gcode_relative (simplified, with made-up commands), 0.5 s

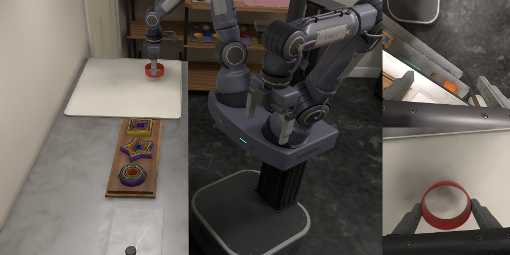R 260 -458 60, 0 0 -100, 52 85 0, 83. L 372 327 291, 0 0 -100, 0 100 0, 110. Base. Camera 953 841 833, -46 -66 -60, -84 54 4

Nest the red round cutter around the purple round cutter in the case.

T1 G91 G1 X50.1 Y72.9 Z39.3 A0.0 B0.0 C0.0 S76.1
T2 G91 G1 X-0.5 Y0.1 Z0.1
